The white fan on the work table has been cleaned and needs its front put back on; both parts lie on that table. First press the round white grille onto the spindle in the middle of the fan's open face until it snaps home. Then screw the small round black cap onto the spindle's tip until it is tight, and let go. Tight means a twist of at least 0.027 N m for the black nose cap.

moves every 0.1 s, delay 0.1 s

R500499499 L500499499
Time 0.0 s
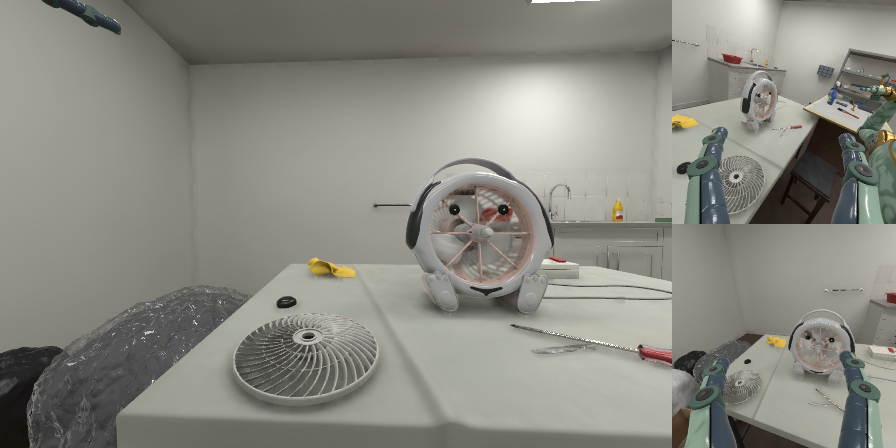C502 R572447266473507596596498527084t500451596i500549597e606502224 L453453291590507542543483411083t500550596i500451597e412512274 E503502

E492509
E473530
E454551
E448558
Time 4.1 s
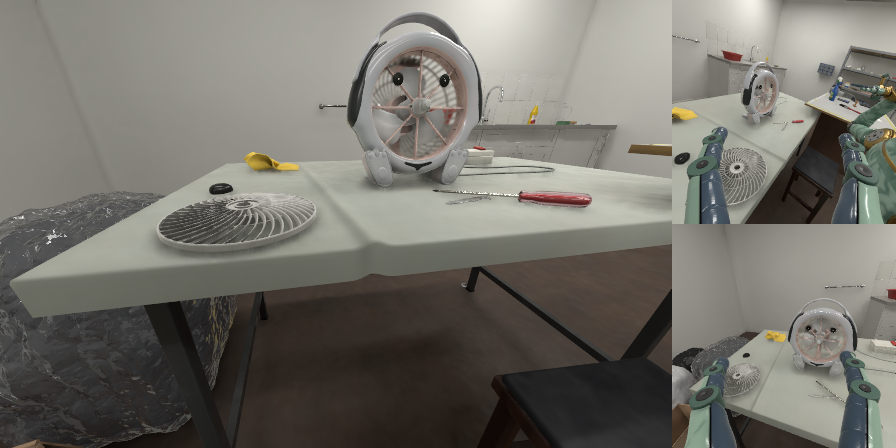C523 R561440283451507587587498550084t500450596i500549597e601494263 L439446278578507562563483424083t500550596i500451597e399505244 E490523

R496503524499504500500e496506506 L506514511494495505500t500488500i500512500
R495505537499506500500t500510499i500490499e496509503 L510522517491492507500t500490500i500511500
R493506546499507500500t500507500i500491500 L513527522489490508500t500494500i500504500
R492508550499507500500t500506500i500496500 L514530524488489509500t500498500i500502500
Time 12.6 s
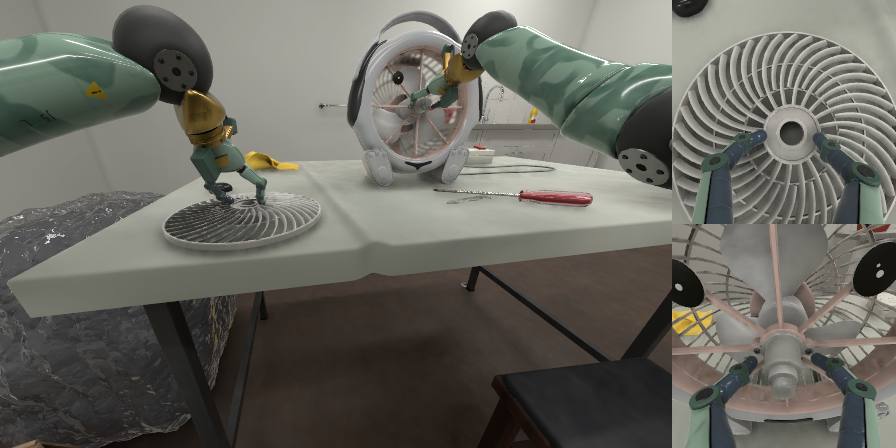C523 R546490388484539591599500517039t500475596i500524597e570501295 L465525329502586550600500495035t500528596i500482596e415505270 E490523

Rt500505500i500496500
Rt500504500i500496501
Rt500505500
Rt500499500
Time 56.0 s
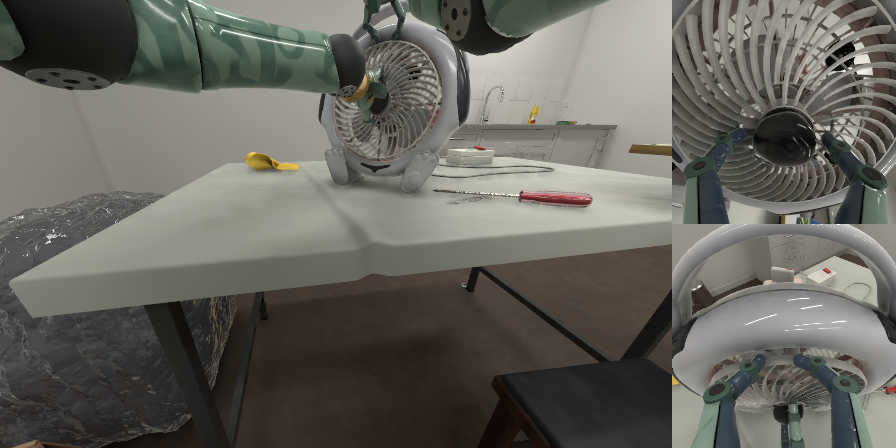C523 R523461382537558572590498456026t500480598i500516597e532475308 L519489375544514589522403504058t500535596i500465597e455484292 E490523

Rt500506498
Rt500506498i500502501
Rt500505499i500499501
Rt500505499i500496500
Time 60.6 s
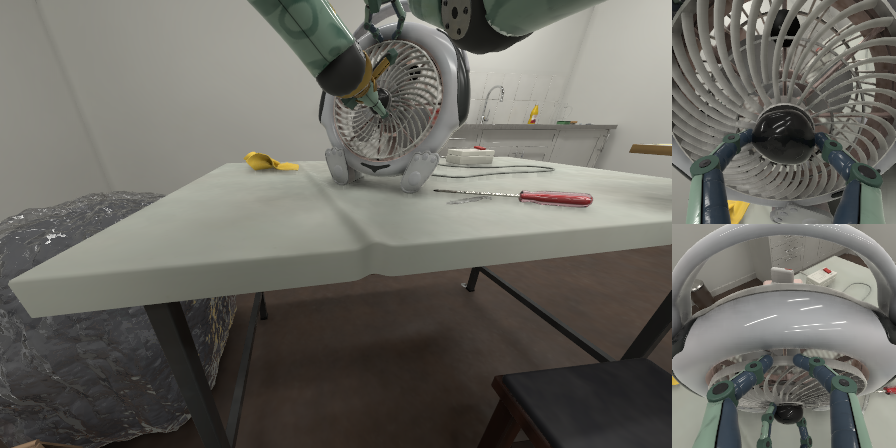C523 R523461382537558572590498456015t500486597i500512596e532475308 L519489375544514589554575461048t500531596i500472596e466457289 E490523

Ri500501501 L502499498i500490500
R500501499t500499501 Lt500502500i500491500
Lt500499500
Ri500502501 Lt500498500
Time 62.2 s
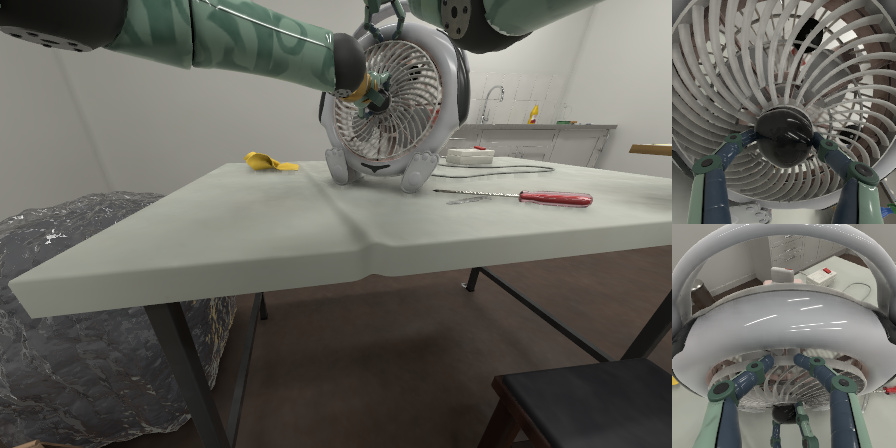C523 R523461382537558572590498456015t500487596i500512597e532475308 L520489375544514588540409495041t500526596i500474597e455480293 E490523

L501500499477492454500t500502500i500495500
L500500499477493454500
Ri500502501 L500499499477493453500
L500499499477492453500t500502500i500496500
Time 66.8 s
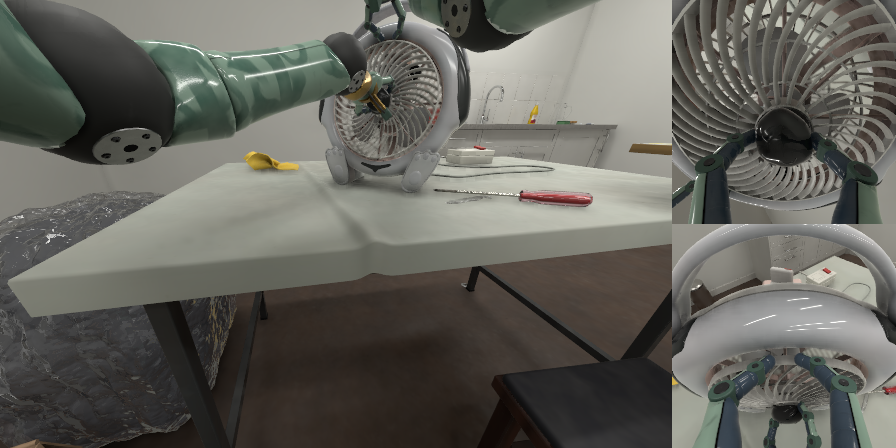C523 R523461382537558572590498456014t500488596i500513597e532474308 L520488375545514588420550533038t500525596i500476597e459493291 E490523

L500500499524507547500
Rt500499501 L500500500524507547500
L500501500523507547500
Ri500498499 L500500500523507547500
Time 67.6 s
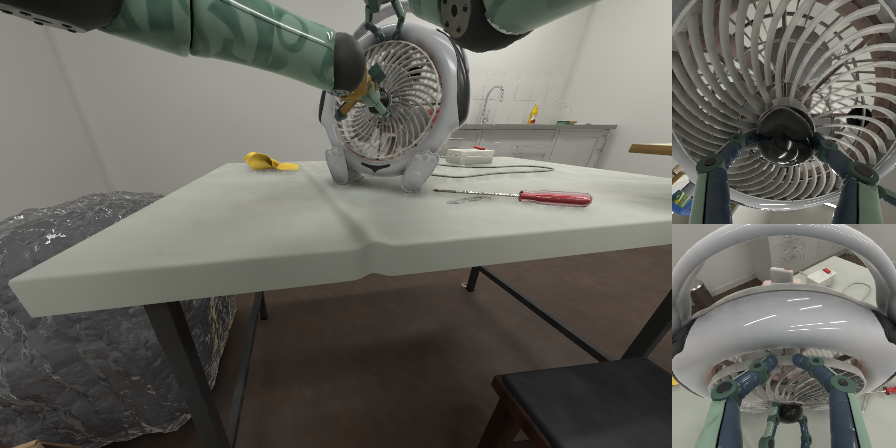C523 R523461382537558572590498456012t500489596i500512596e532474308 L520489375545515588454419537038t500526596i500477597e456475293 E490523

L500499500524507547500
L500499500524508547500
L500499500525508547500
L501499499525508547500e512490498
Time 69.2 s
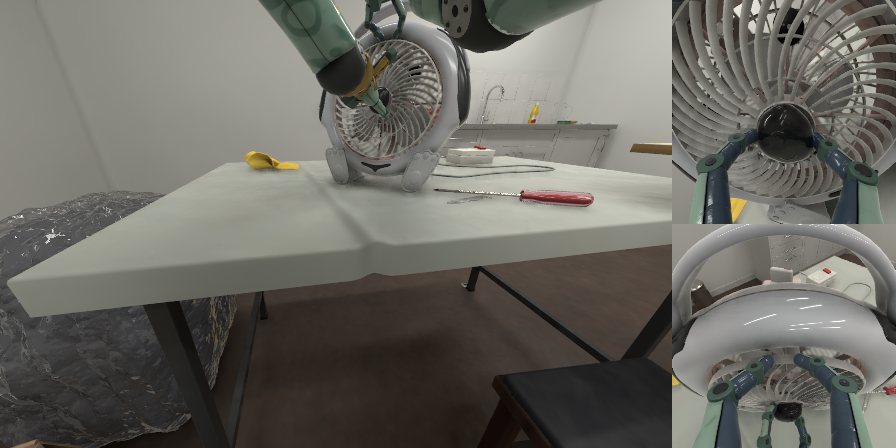C523 R523461382537558572590498455015t500487596i500513597e532474308 L519489375544515589554575461038t500525596i500477597e469456288 E490523

hold
Rt500499500 L500499498500500500500
hold
hold
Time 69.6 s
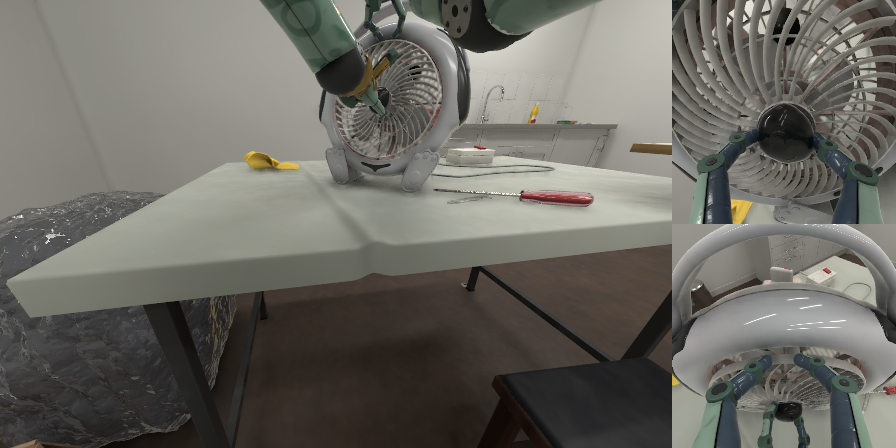C523 R523461382537558572590498456016t500486596i500513597e532474308 L519489375543514589553576462037t500526596i500477597e469455288 E490523

hold
Rt500501500
Lt500492499i500513497
Lt500499500i500501500
Rt500502500 Lt500502500i500498500
Lt500504500i500496500
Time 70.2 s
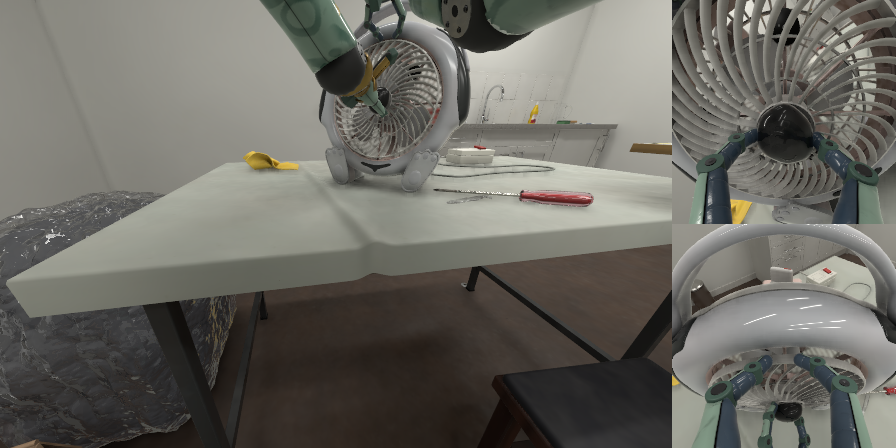C523 R523461382537558572590498456016t500486596i500513597e532474308 L519489375544514589553575462040t500527596i500475597e469455288 E490523

L500499499t500509500i500490500
Li500489500
Lt500505500i500492500
Rt500502500 Lt500501500
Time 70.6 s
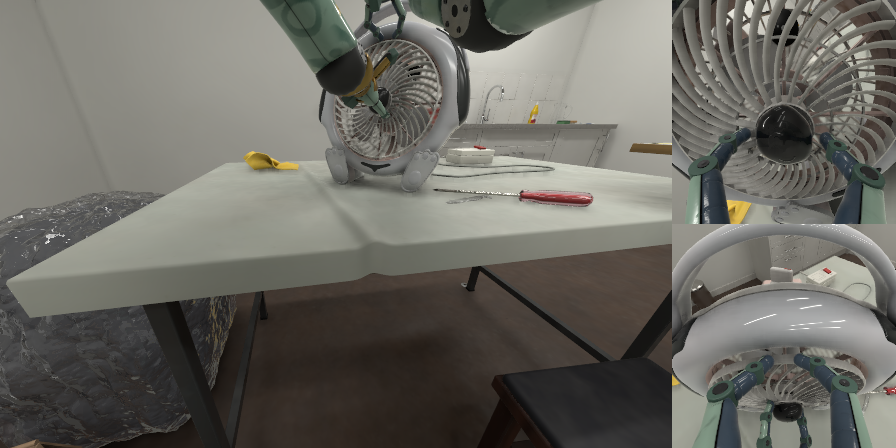C523 R523461382537558572590499456015t500487596i500513597e532474308 L519489375544515589553575461058t500535596i500466597e469456288 E490523

R500501498
Rt500501501 Li500500499
L500499498495499491500i500501500
L501499498486496472500
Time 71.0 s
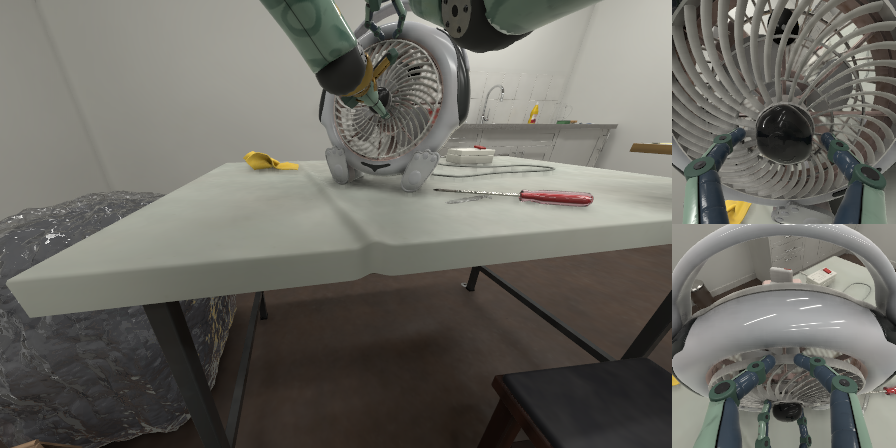C523 R523461382537558572590499456014t500488597i500513597e532474308 L519489375544515589557571460058t500535596i500465597e469456288 E490523

R499501499 L502499498479493457500
L501499498476492451500
L500499498476492451500
Rt500500499 L500500499476492451500
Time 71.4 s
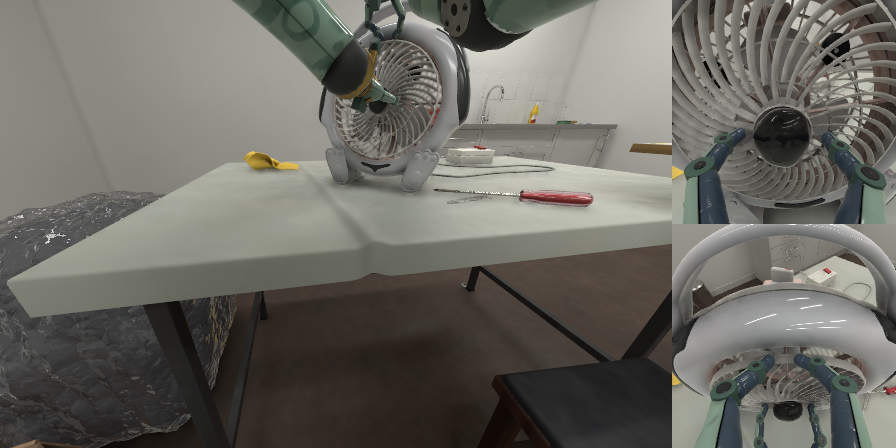C523 R523461382537558572590498456014t500488597i500513597e532474308 L520489375544514589588514454058t500535596i500466597e464460290 E490523

L500499499476492451500
L500499498476493452500
L500499499476492452500
L500499499476492452500
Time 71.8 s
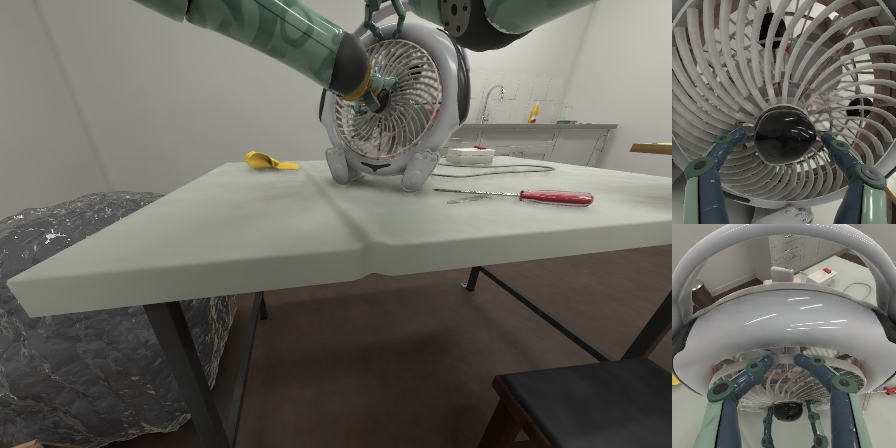C523 R523461382537558572590498456015t500487596i500513597e532474308 L520489375544514589573437474058t500535596i500466597e458469292 E490523

L500499498477492452500
Rt500502499 L500500499477492451500
L500500499476492451500
L500499498476493452500
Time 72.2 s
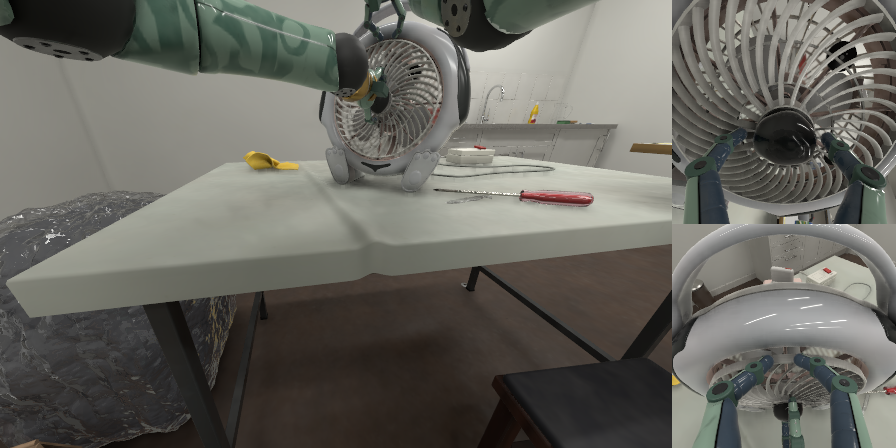C523 R523461382537558572590498456014t500487596i500512596e532474308 L520489375543514589511401510058t500535596i500466597e456479292 E490523

Rt500500501i500501501 L502499498476493452500
L502499498476492451500
Ri500502501 L500499498476492451500
Ri500502501 L500499499476492452500
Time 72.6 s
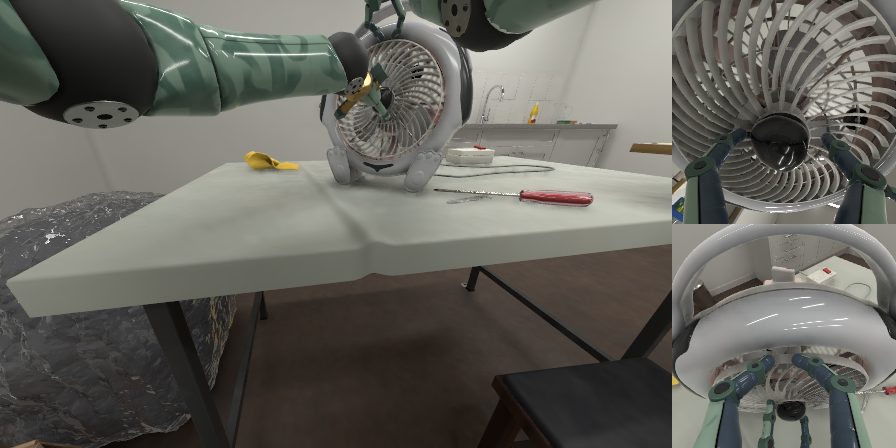C523 R523461382537558572590498456013t500488597i500511596e532474308 L520489375543514589442429540058t500535596i500466597e458490291 E490523

L500499499476492452500
Ri500503502 L500499499476492452500
L500499498476492452500
R500501499 L500499498476492452500
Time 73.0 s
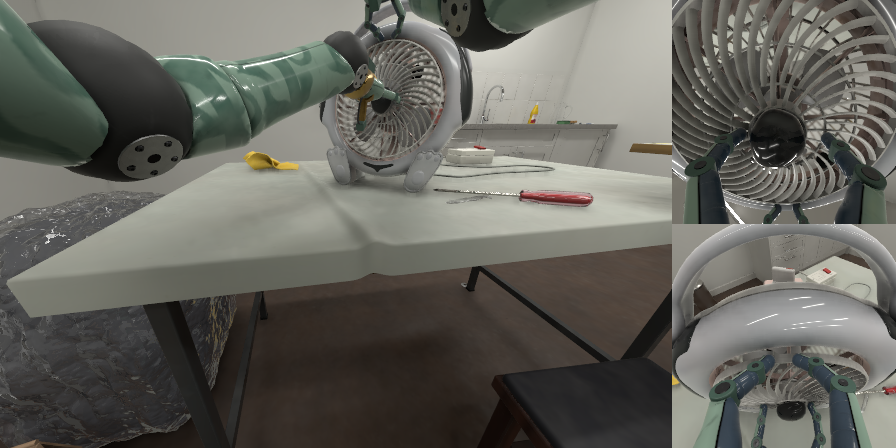C523 R523461382537558572590498456013t500488597i500512597e532474308 L520489375543515589410502544058t500535596i500466597e464498289 E490523

L500499499476492452500e511506496
L500499499476492452500e503499500
Ri500502501 L499499499476491451500e499497501
R500502499 L500499499476491451500e501498500
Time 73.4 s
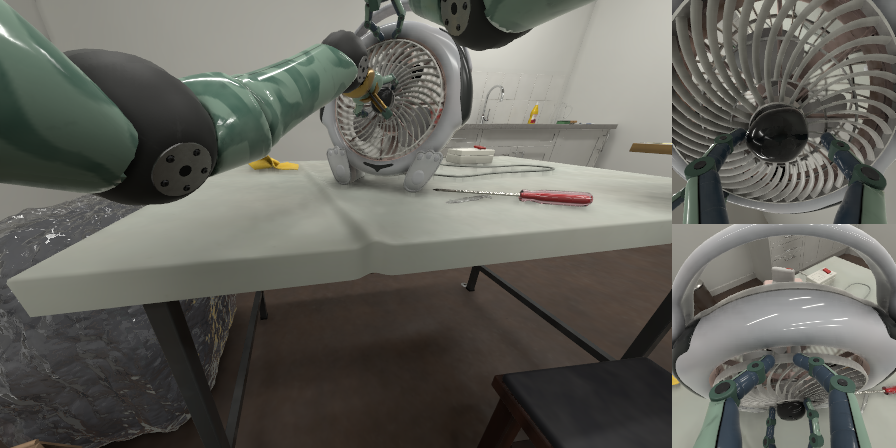C523 R523461382537558572590498456014t500488597i500512597e532474308 L520489375544516589435573519058t500535596i500465597e468502287 E490523

L500499499481493461500e502499500
R500501499 L499499499490497479500
hold
hold
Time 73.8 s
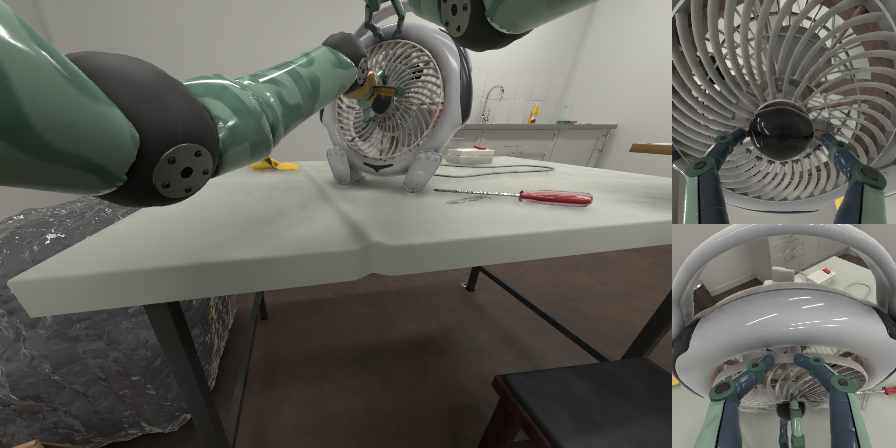C523 R523461382537558572590498456014t500488597i500512597e532474308 L520489375544515589474597496058t500535596i500465597e468502287 E490523

hold
hold
Ri500502500
L499498498
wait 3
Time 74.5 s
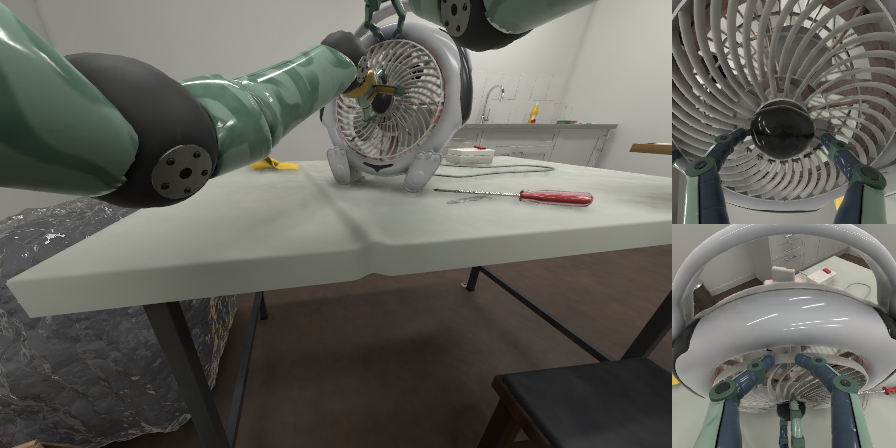C523 R523461382537558572590498456015t500488597i500514597e532474308 L520489375544515588474597496058t500535596i500466597e468502286 E490523

Ri500500501 Lt500496500i500504500
hold
R500501499i500499501 Lt500496500i500504500
Li500505500
Lt500498500i500505500
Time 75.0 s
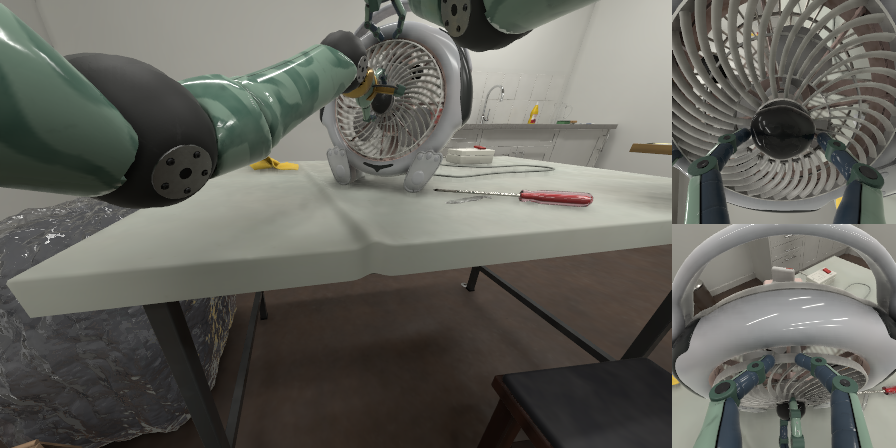C523 R523461382537558572590498456015t500488597i500513597e532474308 L520488375544515588474597497050t500531596i500470597e468502286 E490523

Lt500503500i500505500
Ri500500501 Lt500501500i500503500
Lt500496500i500510499
Ri500501501 Lt500488499i500518497
Lt500486498i500522494
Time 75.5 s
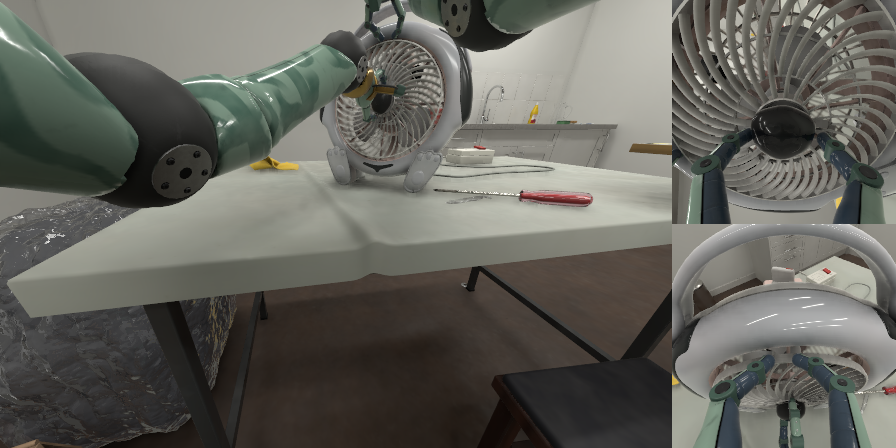C523 R523461382537558572590498456013t500488597i500511597e532474308 L520488375544515589474597497045t500529597i500473597e468502287 E490523

hold
Ri500502501 Lt500486497i500525493
Ri500503501 L499500498504501509500
L499500498513504527500
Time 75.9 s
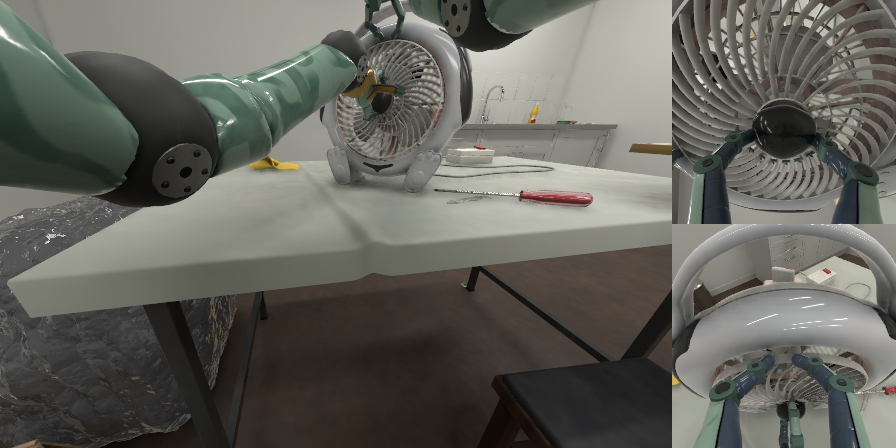C523 R523461382537558572590498456013t500488597i500511597e532474308 L520488375544515589469595499040t500525596i500474597e468502287 E490523

L500500499521507541500
L500501499523508546500
L499501498523508546500
L499502499523508547500
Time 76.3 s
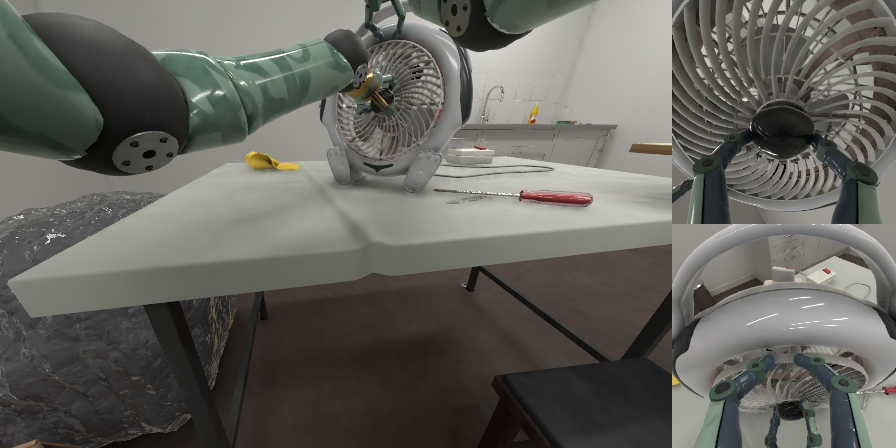C523 R523461382537558572590498456015t500488597i500513597e532474308 L520488375544514589422554530041t500524596i500473597e461495290 E490523

L498502499523508547500
L498503499523507547500
Ri500501500 L497503500523507547500
L497503500523508547500
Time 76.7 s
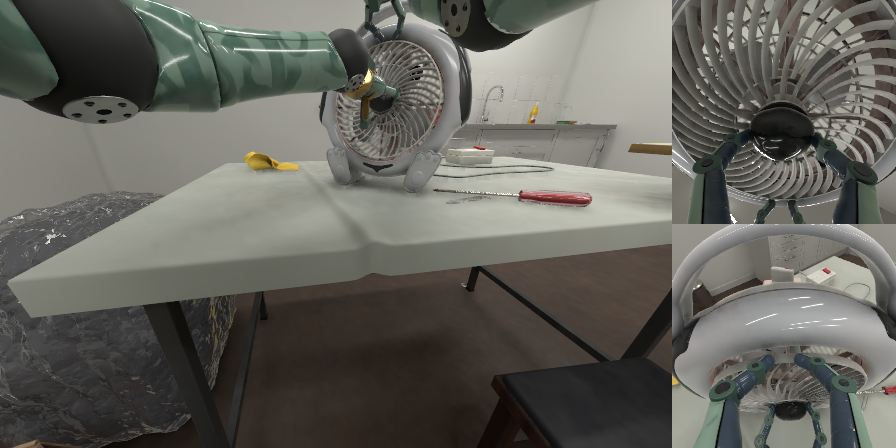C523 R523461382537558572590498456015t500488597i500513597e532474308 L521488375544514588414480547041t500524596i500473597e457486292 E490523

L496503500523508547500
L495503500523507547500
Ri500500501 L496503500523507547500
R500501499i500499500 L496502501524507547500
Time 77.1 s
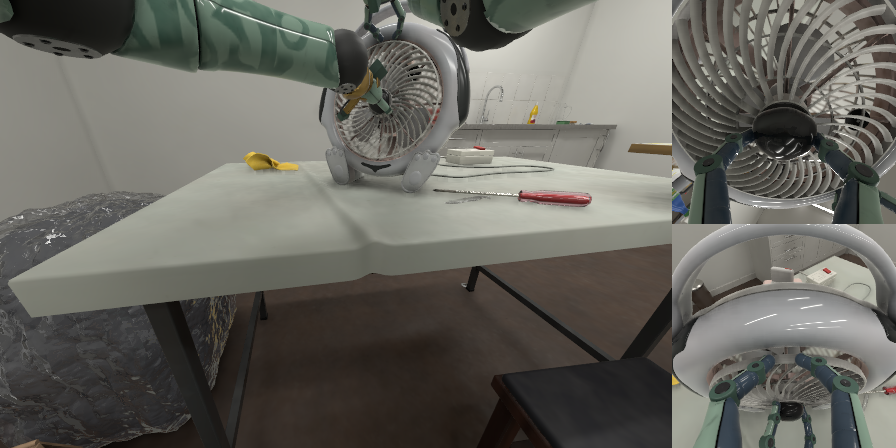C523 R523461382537558572590498456015t500488597i500514597e531474308 L520488375545515588449424539041t500527596i500475597e456479293 E490523

Rt500499500 L497501501524507547500
R499502499t500497500 L498500500523508547500i500520494e510476499
Rt500497500 L499499500523508547500
L500498499524508547500
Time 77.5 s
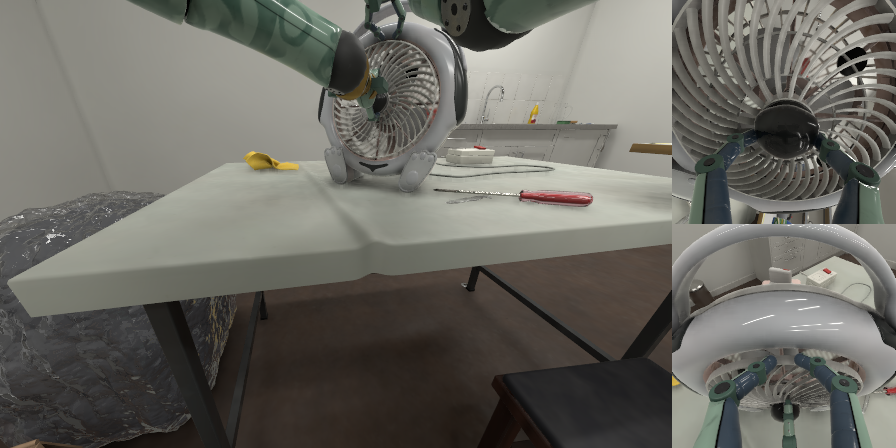C523 R523461382537558572590498456013t500489595i500513597e532474308 L520489375545516588515402510041t500527596i500476597e457469292 E490523

R499500498t500495502 L500499499524508547500i500524493
L500498499524508547500e508493498
R500501498 L500498499524508547500e504500500
Rt500497501 L500498499523508546500e505501501
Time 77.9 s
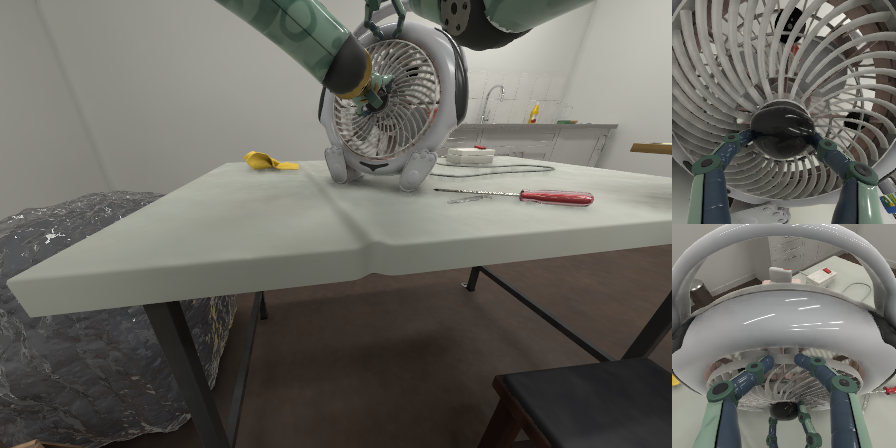C523 R523461382537558572590498456015t500487596i500513597e532474308 L520489375545516588573437474041t500524596i500473597e461462291 E490523

L500497499524508546500e505500500
L500496499524508547500e506498499
Rt500499501 L499495499523507544500e511492497
L500496499519506536500
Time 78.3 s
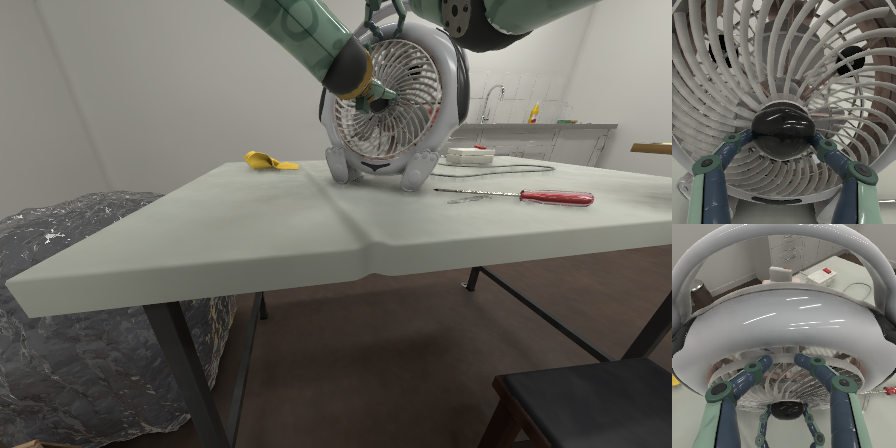C523 R523461382537558572590498455016t500486596i500513597e532474307 L520489375544516588587516454041t500525596i500474597e464459290 E490523

R500500498 L501496498516506531500
R500501498 L500496498515506530500e509498499
Rt500499500i500498500 L500497498513505524500e507501500
L500497498507502512500i500521494
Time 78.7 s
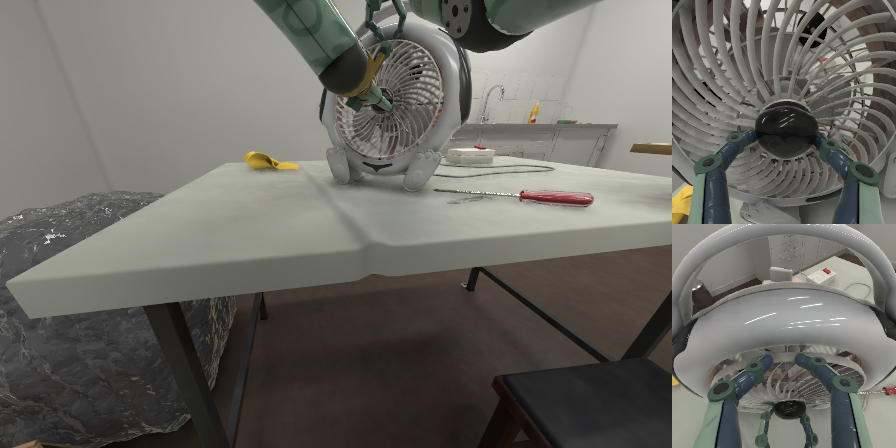C523 R523461382537558572590498456016t500486597i500513597e532474307 L520489375544516588569557456041t500528596i500476596e467457289 E490523

Rt500501500
L501498498
Ri500496499
R499501499t500501499i500495499
hold
Rt500501499i500494499
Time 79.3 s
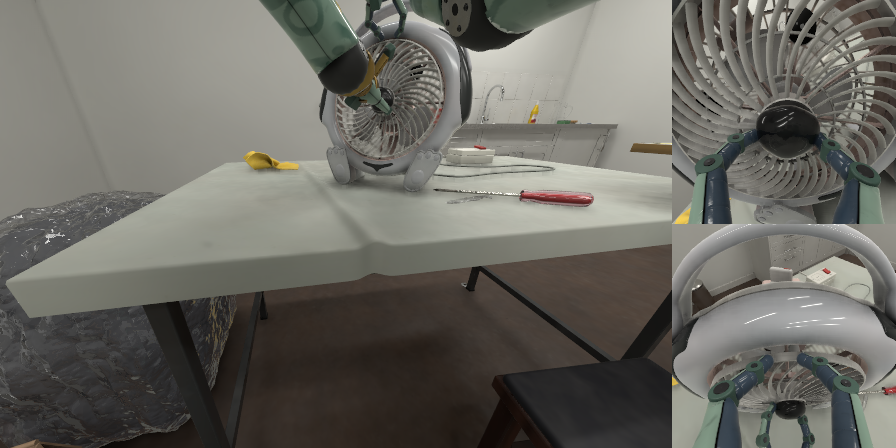C523 R523461382537558572590498455017t500487596i500515597e532474307 L520489375543515589565563457040t500528596i500477596e469456288 E490523

hold
Ri500494498
Ri500494498
Ri500493498
R499501498
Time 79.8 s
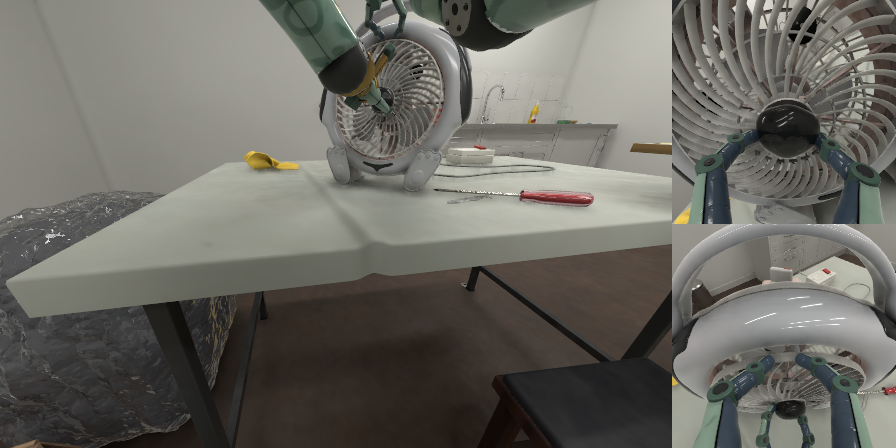C523 R523461382537558572590498456015t500488596i500513597e532474307 L520489375543515589565563457040t500528596i500477596e469456288 E490523

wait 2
Lt500491499i500511498
Lt500499500i500501500
Lt500502500i500498500
R499502499i500494499 Lt500503500i500496500
Lt500508500i500488501
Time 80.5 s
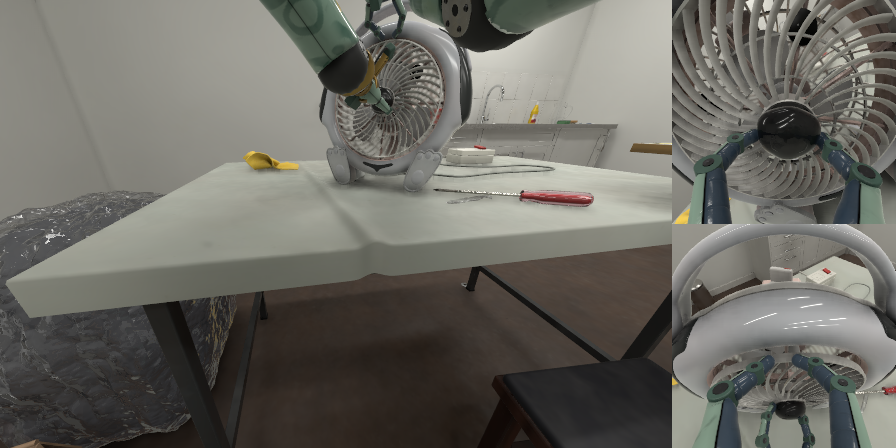C523 R523461382537558572590498456011t500488596i500509596e532474307 L520489375543515589565563458044t500531596i500476596e469456288 E490523

Ri500499501 Lt500509500i500485501
Ri500501501 Lt500506500i500484500
R499501499i500503501 Lt500500499i500484499
Ri500505502 Lt500498500i500488499
